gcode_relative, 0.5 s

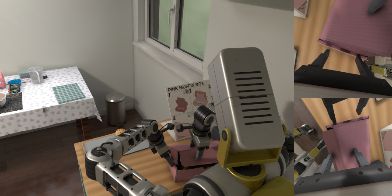R 329 -144 1025, 14 -7 -99, 90 -41 16, 63. L 418 -67 962, -15 -41 -90, -96 28 2, 81. Base. Camera -185 471 1711, 72 -50 -48, -57 -82 0

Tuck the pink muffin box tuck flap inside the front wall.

T1 G91 G1 X10.3 Y-4.8 Z-8.1 A-0.3 B-0.7 C0.0 S60.9
T2 G91 G1 X0.0 Y0.0 Z0.0 A0.0 B0.0 C0.0 S80.8
